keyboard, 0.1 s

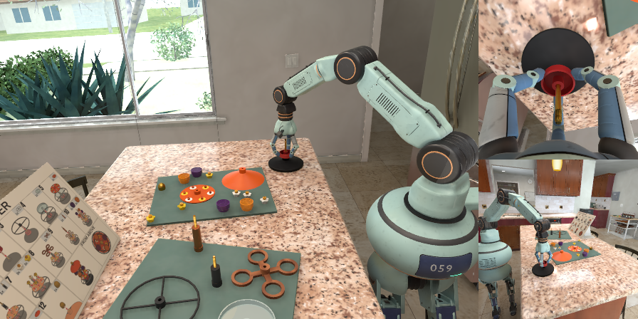R 160 615 1373, 0 100 1, -62 -1 79, 47, tips 0 -32 146, 27 15 146, -28 16 146. Base. Camera 1590, -3 42 91, 100 6 0

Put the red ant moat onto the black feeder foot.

> f1 x15
